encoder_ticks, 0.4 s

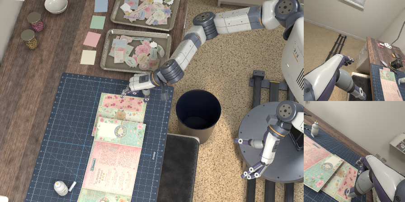R joints 58 29 -52 89 15 -80 67, 716 -188 117, 29 2 -96, 89 -37 26, 55, tips 15 -1 124, 15 94 125, 6 44 74, -10 40 66, -21 39 60. L joints -26 131 46 142 -106 84 9, 467 239 307, 74 -26 -62, -13 -96 25, 96, tips 15 12 123, 21 -106 124, 4 -106 125, -13 -107 122, -28 -104 102. Torso joints 589. Camera 856 606 1676, -12 -43 -89, -95 32 -3
2705,2375,1454,3058,2220,1143,2808,55,15,-1,124,15,94,125,6,44,74,-10,40,66,-21,39,60,1753,3542,2574,3662,841,3002,2148,96,15,12,123,21,-106,124,4,-106,125,-13,-107,122,-28,-104,102,589

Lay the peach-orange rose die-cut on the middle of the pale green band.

2685,2394,1459,3138,2190,1115,2840,55,15,-1,124,15,95,125,6,44,74,-10,40,65,-21,39,60,1753,3543,2574,3661,841,3003,2149,96,15,12,123,21,-106,124,4,-106,125,-13,-107,122,-28,-104,102,589
